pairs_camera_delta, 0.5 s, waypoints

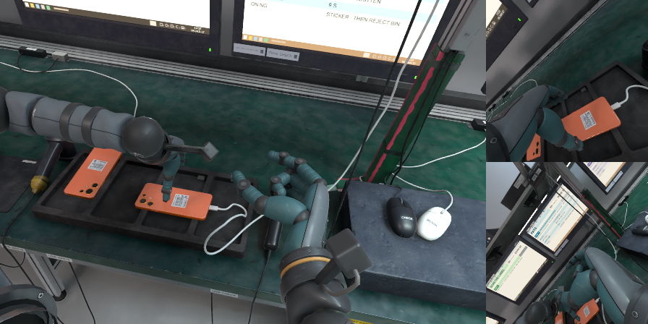R 21 8 444, -68 -53 51, 73 -41 55, 33, tips 15 14 124, 15 80 125, 6 44 75, -10 40 66, -21 39 60. L -152 34 732, -12 72 68, -10 67 -73, 90, tips 14 5 124, 21 -100 125, 4 -99 125, -12 -100 121, -28 -99 105. Camera 1409, 8 -74 -66

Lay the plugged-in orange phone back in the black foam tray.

R: position x=+0 y=+0 z=+0 rotation rx=-0.1 ry=+0.0 rz=+0.0 grip=+1 thumb thumb_x=+0 thumb_y=-1 thumb_z=-1 index index_x=+0 index_y=+0 index_z=+0 middle middle_x=+0 middle_y=-1 middle_z=+1 ring ring_x=+0 ring_y=+0 ring_z=+0 little little_x=+0 little_y=+0 little_z=+0 | L: position x=-40 y=-66 z=-38 rotation rx=-0.1 ry=-0.1 rz=+0.0 grip=+1 thumb thumb_x=+0 thumb_y=+0 thumb_z=+0 index index_x=+0 index_y=+0 index_z=+0 middle middle_x=+0 middle_y=+0 middle_z=+0 ring ring_x=+0 ring_y=+0 ring_z=+0 little little_x=+0 little_y=+0 little_z=+0
